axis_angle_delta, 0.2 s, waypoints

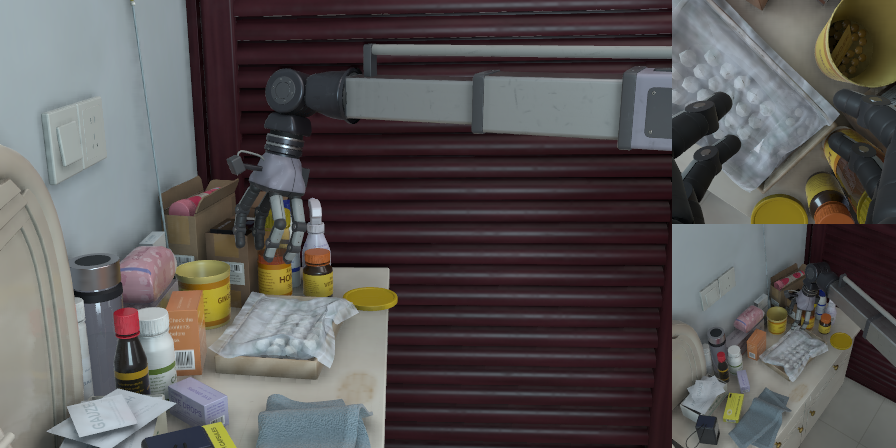R 420 -779 697, 26 -3 -96, -9 -100 1, 72, tips 18 -44 147, 18 43 147, -18 43 147, -18 -43 147. Camera 1114 213 1069, -62 -73 -27, -76 65 -2

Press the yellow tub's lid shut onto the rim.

position: -3.2 3.6 -0.3; rotation: 0.00 0.17 0.99 21.5; gripper: 10.3; thumb: 0.0 -1.7 0.0; index: 0.0 1.8 0.0; middle: 0.0 1.7 0.0; ring: 0.0 -1.7 0.0
